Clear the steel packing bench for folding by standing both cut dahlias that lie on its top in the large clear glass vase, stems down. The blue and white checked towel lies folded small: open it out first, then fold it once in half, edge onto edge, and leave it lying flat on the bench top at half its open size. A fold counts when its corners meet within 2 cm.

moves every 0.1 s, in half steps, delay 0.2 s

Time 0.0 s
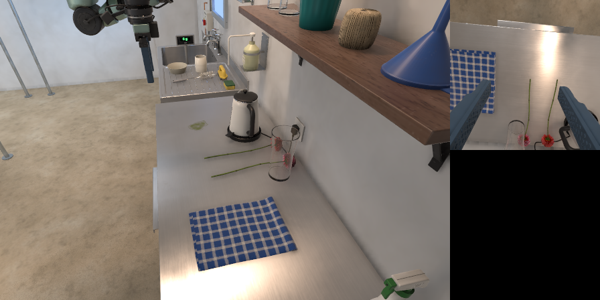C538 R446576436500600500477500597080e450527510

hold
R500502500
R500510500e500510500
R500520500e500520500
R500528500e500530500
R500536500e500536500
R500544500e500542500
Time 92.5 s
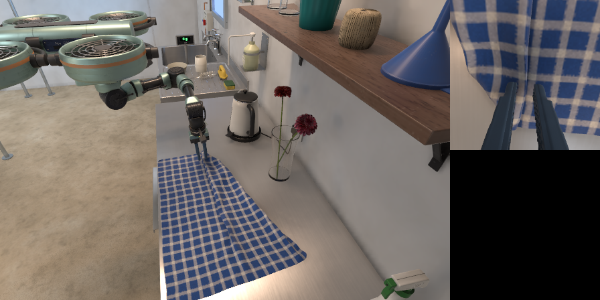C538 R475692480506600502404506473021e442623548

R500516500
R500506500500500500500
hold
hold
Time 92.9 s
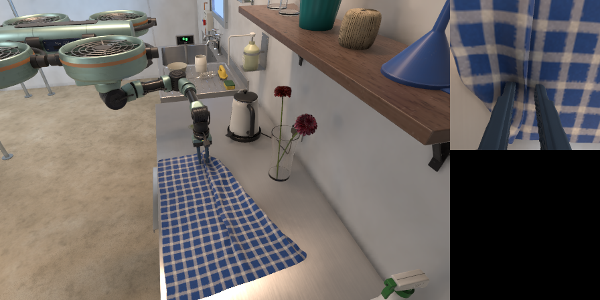C538 R475697480501600500404501473022e443626548

hold
R501502502498500501492
R505502501498500501486
R508502502
R506502503
R506502503
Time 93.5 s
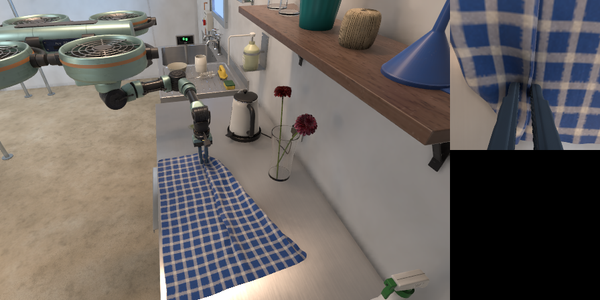C538 R476697480501600500404500473008e443627548

R506502503
R505502501502500499495
hold
hold
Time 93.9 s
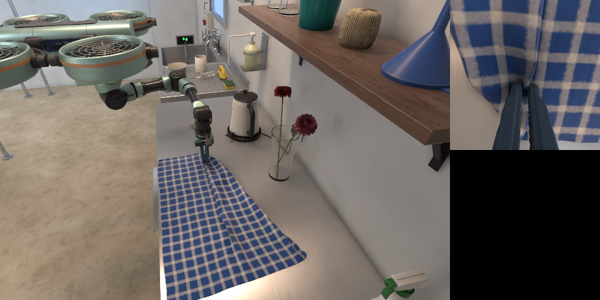C538 R477697480500600499404500474007e443627548

hold
R495472499e498492504
R487440498e498478501
R482418497
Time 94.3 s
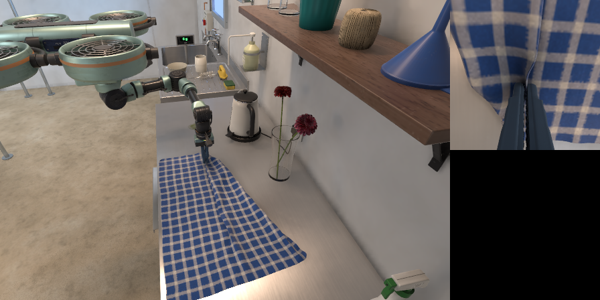C538 R477696480501600500404501474002e443626547

R476408495
R471406494
R468408493
R466410492
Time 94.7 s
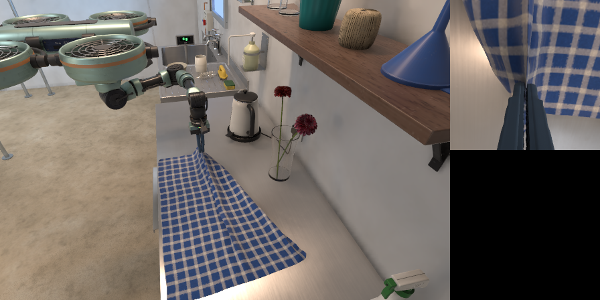C538 R473678479501600500404501474002e442619548

R461414492
R458426492
R458438492
R461450492499500503500
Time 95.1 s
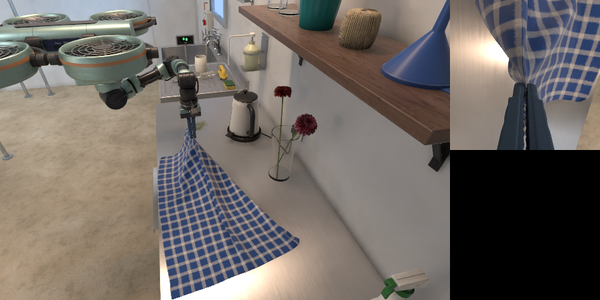C538 R465658478501600500404501474002e440608548

R465460495
R479476496
hold
hold
